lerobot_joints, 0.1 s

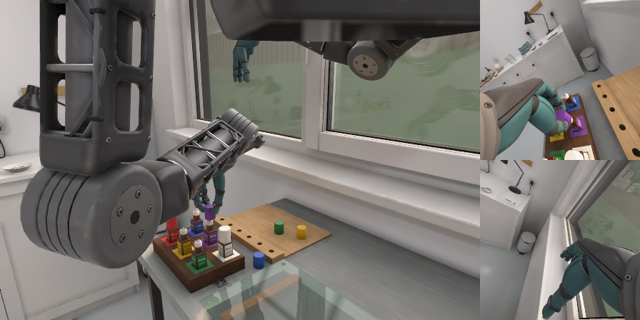R joints 58 8 -43 79 20 -90 39, 672 -45 421, 0 0 -100, 100 1 0, 96, tips 15 -12 123, 21 106 124, 4 106 125, -13 107 122. L joints -14 13 -36 116 -33 -86 72, 361 133 127, 0 0 -100, -81 -58 0, 17, tips 14 -29 124, 24 -61 125, 6 -61 124, -10 -43 56. Torso joints 491. Camera -325 234 432, 93 -25 -27, -26 -96 -3
{"right_j1.pos": 58.1, "right_j2.pos": 8.3, "right_j3.pos": -42.7, "right_j4.pos": 79.1, "right_j5.pos": 20.3, "right_j6.pos": -89.7, "right_j7.pos": 38.8, "right_grip.pos": 100, "right_thumb_x.pos": 15.0, "right_thumb_y.pos": -12.0, "right_thumb_z.pos": 123.1, "right_index_x.pos": 21.1, "right_index_y.pos": 105.7, "right_index_z.pos": 124.2, "right_middle_x.pos": 4.0, "right_middle_y.pos": 106.3, "right_middle_z.pos": 125.3, "right_ring_x.pos": -12.5, "right_ring_y.pos": 106.7, "right_ring_z.pos": 121.6, "left_j1.pos": -13.6, "left_j2.pos": 12.5, "left_j3.pos": -35.9, "left_j4.pos": 115.8, "left_j5.pos": -33.3, "left_j6.pos": -86.2, "left_j7.pos": 72.3, "left_grip.pos": 18, "left_thumb_x.pos": 14.5, "left_thumb_y.pos": -28.9, "left_thumb_z.pos": 124.0, "left_index_x.pos": 24.1, "left_index_y.pos": -60.7, "left_index_z.pos": 124.6, "left_middle_x.pos": 5.7, "left_middle_y.pos": -61.2, "left_middle_z.pos": 124.3, "left_ring_x.pos": -10.2, "left_ring_y.pos": -42.9, "left_ring_z.pos": 56.1, "t1.pos": 491.2}

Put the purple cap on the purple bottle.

{"right_j1.pos": 58.1, "right_j2.pos": 8.3, "right_j3.pos": -42.7, "right_j4.pos": 79.1, "right_j5.pos": 20.3, "right_j6.pos": -89.7, "right_j7.pos": 38.8, "right_grip.pos": 100, "right_thumb_x.pos": 14.9, "right_thumb_y.pos": -12.0, "right_thumb_z.pos": 123.1, "right_index_x.pos": 21.1, "right_index_y.pos": 105.6, "right_index_z.pos": 124.3, "right_middle_x.pos": 3.9, "right_middle_y.pos": 106.3, "right_middle_z.pos": 125.3, "right_ring_x.pos": -12.6, "right_ring_y.pos": 106.7, "right_ring_z.pos": 121.6, "left_j1.pos": -13.6, "left_j2.pos": 12.5, "left_j3.pos": -35.9, "left_j4.pos": 115.8, "left_j5.pos": -33.3, "left_j6.pos": -86.2, "left_j7.pos": 72.3, "left_grip.pos": 2, "left_thumb_x.pos": 18.5, "left_thumb_y.pos": -57.9, "left_thumb_z.pos": 113.0, "left_index_x.pos": 21.1, "left_index_y.pos": -46.7, "left_index_z.pos": 119.6, "left_middle_x.pos": 5.7, "left_middle_y.pos": -47.2, "left_middle_z.pos": 118.3, "left_ring_x.pos": -10.2, "left_ring_y.pos": -42.5, "left_ring_z.pos": 56.6, "t1.pos": 491.2}
